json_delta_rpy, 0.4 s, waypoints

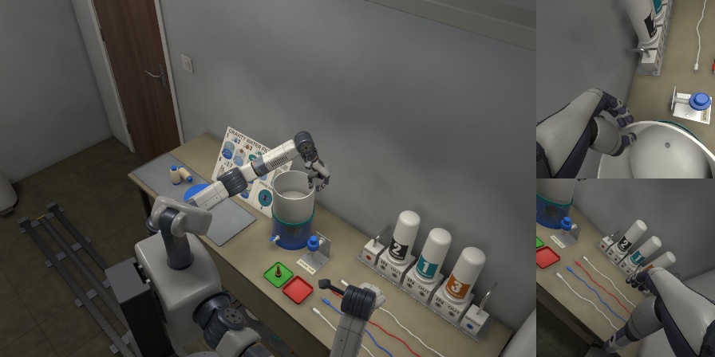R 420 -400 403, 0 0 -100, 92 39 0, 96, tips 15 -12 123, 21 106 124, 4 106 125, -13 107 122, -28 104 102. L 704 166 302, -22 12 -97, -81 54 25, 16, tips 15 -31 124, 23 -62 125, 6 -62 125, -10 -40 62, -21 -39 58. Base. Camera -157 -813 1519, 40 62 -67, 84 -55 -1

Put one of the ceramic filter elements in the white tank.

{"right": {"position": {"x": -0.3, "y": -0.1, "z": 0.1}, "thumb": {"thumb_x": 0.0, "thumb_y": 0.1, "thumb_z": 0.0}}, "left": {"position": {"x": -0.6, "y": -0.3, "z": 88.8}, "thumb": {"thumb_x": 0.0, "thumb_y": -0.1, "thumb_z": 0.0}, "index": {"index_x": -0.3, "index_y": -0.5, "index_z": -0.1}, "middle": {"middle_x": -0.1, "middle_y": -0.3, "middle_z": 0.2}, "ring": {"ring_x": -0.1, "ring_y": -0.5, "ring_z": 3.5}, "little": {"little_x": 0.0, "little_y": 0.0, "little_z": 2.0}}}
